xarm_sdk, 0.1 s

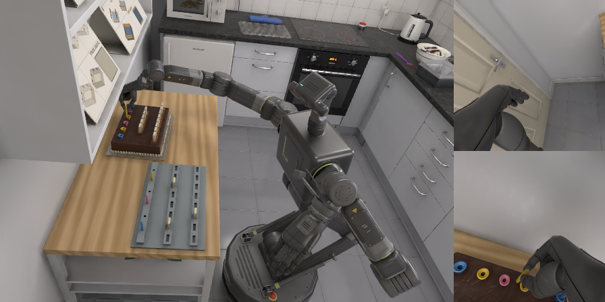R 699 -469 144, 17 16 -97, 89 -44 8, 0, tips 15 37 124, 17 55 125, 6 45 63, -10 42 56, -22 42 51. L 343 432 259, 0 -1 -100, -91 -42 0, 96, tips 15 12 123, 21 -106 124, 4 -106 125, -13 -107 122, -28 -104 102. Base. Camera 726 831 999, -30 -71 -64, -95 28 12
right.set_servo_cartesian([699.0, -469.4, 144.3, 175.0, -12.6, 64.9])
right.set_gripper_position(0)
right.move_thumb(15.4, 37.2, 124.1)
right.move_index(16.8, 54.9, 125.0)
right.move_middle(6.5, 45.1, 63.1)
right.move_ring(-9.9, 42.2, 56.2)
right.move_little(-22.1, 42.1, 51.0)
left.set_servo_cartesian([343.3, 431.6, 258.6, 179.8, -0.5, -65.0])
left.set_gripper_position(850)
left.move_thumb(15.1, 12.0, 123.1)
left.move_index(21.1, -105.7, 124.2)
left.move_middle(4.0, -106.2, 125.3)
left.move_ring(-12.5, -106.9, 121.5)
left.move_little(-28.1, -104.4, 102.2)
base.move(0.0, 0.0, 0.0)

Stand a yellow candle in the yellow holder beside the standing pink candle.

right.set_servo_cartesian([696.9, -474.6, 144.0, 175.6, -12.7, 64.8])
right.set_gripper_position(2)
right.move_thumb(17.0, 47.9, 120.8)
right.move_index(18.3, 45.4, 121.7)
right.move_middle(6.5, 45.1, 63.0)
right.move_ring(-10.0, 42.3, 56.1)
right.move_little(-21.6, 41.7, 51.2)
left.set_servo_cartesian([343.3, 431.7, 258.5, 179.8, -0.5, -65.0])
base.move(-0.1, -0.1, 0.0)
